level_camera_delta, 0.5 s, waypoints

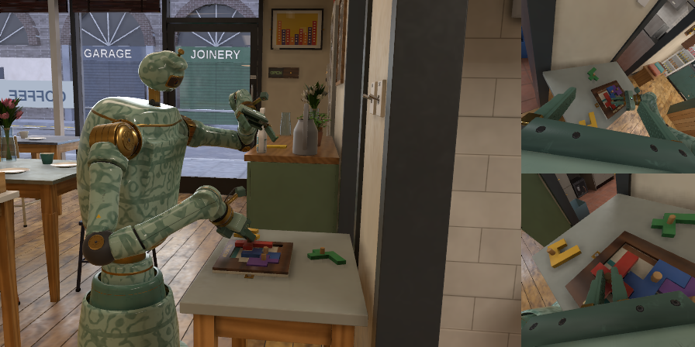R -27 415 1362, 55 61 56, 71 0 -70, 12. L 3 128 1626, 37 50 -79, -75 -34 -57, 110. Base. Camera 466, 0 16 99, 100 -2 0

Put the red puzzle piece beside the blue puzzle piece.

R499511500500501500488 L500500500 B500500500
